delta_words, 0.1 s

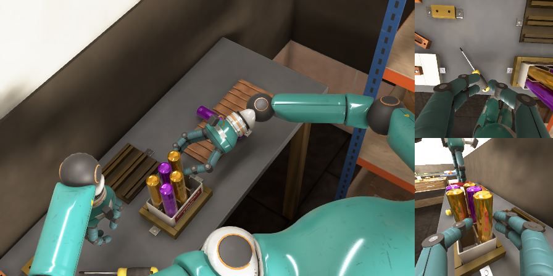R -127 1073 699, -83 24 -50, -51 0 86, 38, tips 0 -28 145, 12 27 147, -12 27 146. L -282 1032 504, 0 100 -1, 61 1 80, 13, tips 0 16 146, 12 -15 146, -12 -14 147. Base. Camera 1190, -5 81 58, 100 6 0

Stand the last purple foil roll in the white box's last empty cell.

R right 25 up 3 away 22 tipaway 5 ccw 1 close 1t500500500i500500500m500500500 L right 0 open 1t500501501i500500500m500500500
